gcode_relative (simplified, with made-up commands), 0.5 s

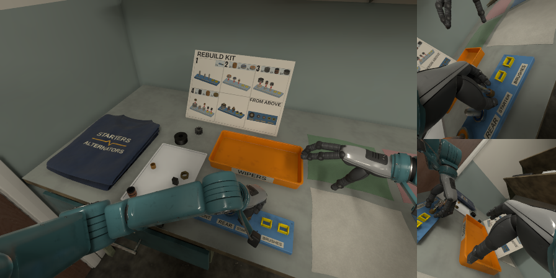R 574 -132 139, 12 56 -82, 18 80 57, 96, tips 15 -12 123, 21 106 124, 4 106 125. L 449 17 33, 0 0 -100, -90 44 0, 36, tips 15 -22 124, 21 -72 126, 4 -72 125. Base. Head 20 41. Camera 157 29 544, 71 26 -66, 34 -94 0

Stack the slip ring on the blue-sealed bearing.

T2 G91 G1 X-0.4 Y0.1 Z47.0 A0.0 B0.0 C0.0 S35.8
